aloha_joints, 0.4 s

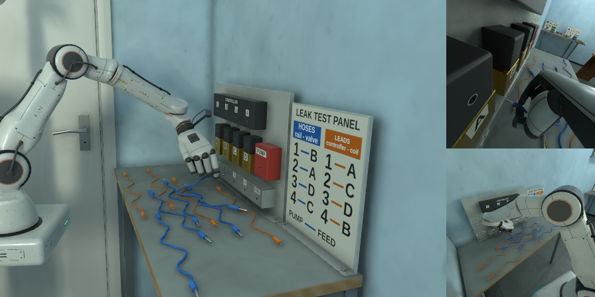R joints -31 26 93 -68 76 115, 682 194 39, 32 8 -94, 24 -97 1, 0, tips 25 52 154, 26 77 156, 9 64 89, -15 61 79, -31 60 72. Torso joints 403. Base. Camera 545 -1131 436, 12 97 -21, 99 -12 2
[-0.550, 0.459, 1.617, -1.188, 1.333, 2.003, 0.00, 0.025, 0.052, 0.154, 0.026, 0.077, 0.156, 0.009, 0.064, 0.089, -0.015, 0.061, 0.079, -0.031, 0.060, 0.072, 0.403, 0.000, 0.000, 0.000]

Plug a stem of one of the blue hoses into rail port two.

[-0.550, 0.466, 1.613, -1.204, 1.307, 2.051, 0.00, 0.028, 0.076, 0.141, 0.032, 0.053, 0.139, 0.009, 0.064, 0.089, -0.014, 0.061, 0.079, -0.031, 0.060, 0.071, 0.403, 0.000, 0.000, 0.000]
